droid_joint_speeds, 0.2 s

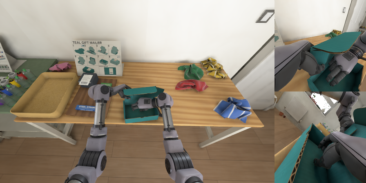R joints 37 -9 66 54 -87 -83, 606 -3 848, 17 41 -89, -2 91 42, 40, tips 17 22 124, 23 76 125, 5 77 126, -11 40 66, -27 37 60. L joints 39 -6 79 40 -81 0, 650 47 949, -15 -63 -76, -92 36 -12, 14, tips 15 -33 122, 22 -66 124, 5 -59 123, -12 -42 60, -27 -39 54. Torso joints 582. Base. Head 0 52. Camera 236 0 1529, 62 0 -79, 0 -100 0

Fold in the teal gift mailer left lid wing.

[0.00, 0.00, 0.00, 0.00, 0.00, 0.00, 0.31, 0.000, -0.006, 0.000, 0.000, 0.000, 0.000, 0.000, 0.000, 0.000, 0.000, 0.000, 0.000, 0.000, 0.000, 0.000, -0.07, 0.05, 0.12, 0.04, -0.05, 0.02, 0.80, 0.000, 0.029, 0.004, 0.004, -0.026, 0.002, 0.000, -0.034, 0.001, 0.000, 0.003, 0.005, -0.001, 0.003, 0.009, 0.000, 0.000, 0.000, 0.00, 0.00, 0.00]
